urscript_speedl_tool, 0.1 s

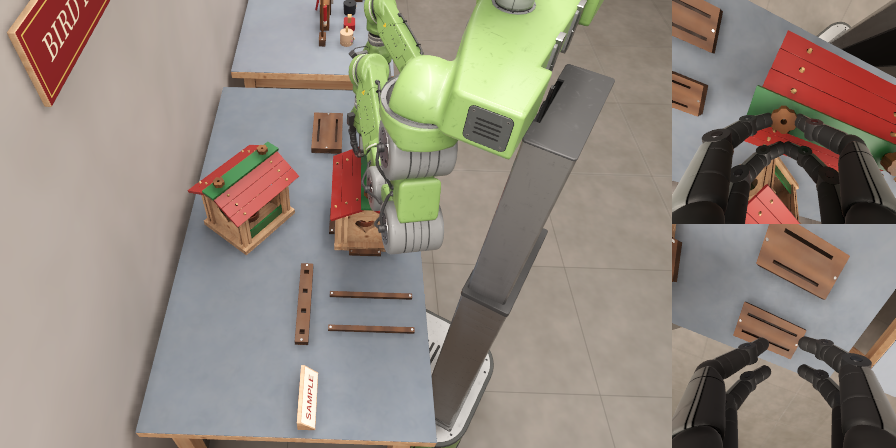R 135 1054 1408, 0 100 0, -42 0 91, 32, tips 18 -24 146, 18 24 146, -18 24 147, -18 -24 146. L 87 1025 1078, 0 100 0, 35 0 -94, 19, tips 18 17 146, 18 -18 145, -18 -4 145, -18 5 145. Base. Camera 1254, 1 78 62, 100 -1 0

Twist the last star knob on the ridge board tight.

speedl(in_tool([0.000, 0.000, 0.000, 0.00, 0.00, 0.00]), a=5) # right
rq_move(189) # right
set_thumb([0.000, 0.000, 0.000]) # right
set_index([0.000, 0.000, 0.000]) # right
set_middle([0.000, 0.000, 0.000]) # right
set_ring([0.000, 0.000, 0.000]) # right
speedl(in_tool([-0.002, -0.044, 0.000, 0.02, 0.01, 2.05]), a=5) # left
rq_move(246) # left
set_thumb([0.000, 0.000, 0.000]) # left
set_index([0.000, 0.000, 0.000]) # left
set_middle([0.000, 0.000, 0.000]) # left
set_ring([0.000, 0.000, 0.000]) # left
set_base([0.000, 0.000, 0.00])
